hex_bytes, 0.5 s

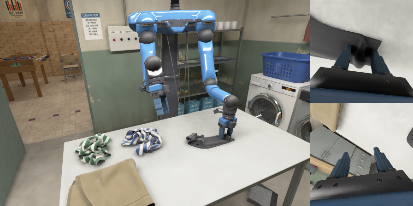R 26 353 725, 18 89 -42, 40 32 86, 60. L 403 620 919, -3 100 -2, 92 3 38, 50. Base. Camera 1476, -1 39 92, 100 3 0

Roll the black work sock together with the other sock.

8008008008008008005B67FC7C68017FC80C7EDA6C800800800
